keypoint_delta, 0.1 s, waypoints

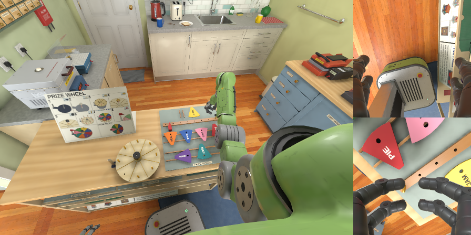R 252 662 559, 0 100 -1, -89 0 46, 17, tips 18 -17 130, 18 17 130, -18 16 130, -18 -17 130. L -414 928 -86, 0 100 0, -4 0 100, 126, tips 18 74 147, 18 -74 147, -18 -74 147, -18 74 147. Base. Head -20 52. Camera 1613, 2 79 62, 100 -2 0

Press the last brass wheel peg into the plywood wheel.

R537518531505500500497500505i500500500m500499500r500500500 L499500500502500498501499498 B500500499 E502500
